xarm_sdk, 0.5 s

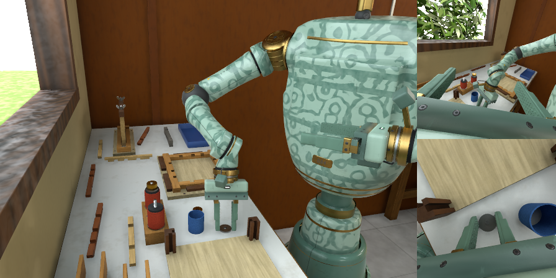R 420 -108 17, 21 25 -94, 75 -66 0, 32. L 388 92 326, 19 -98 -7, -98 -19 -9, 110. Base. Camera 937 360 527, -64 -68 -36, -73 68 2
right.set_servo_cartesian([419.8, -108.5, 16.7, -179.7, -19.2, 48.5])
right.set_gripper_position(246)
left.set_servo_cartesian([387.8, 92.5, 325.9, -127.1, -83.4, -131.9])
left.set_gripper_position(850)
base.move(0.0, 0.0, 0.0)

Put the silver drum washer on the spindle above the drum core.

right.set_servo_cartesian([441.8, -127.5, 84.3, -179.8, -19.4, 40.7])
right.set_gripper_position(169)
base.move(-0.1, 0.1, 0.0)
